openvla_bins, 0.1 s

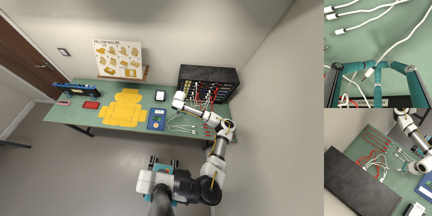R 207 45 1070, 26 44 86, -57 -65 50, 1, tips 0 -12 200, 3 2 200, -5 2 201. Base. Camera 1859, 0 -51 -86

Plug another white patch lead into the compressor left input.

136 110 131 122 119 103 3 128 128 128 128 128 128 128 128 128 128 128 128
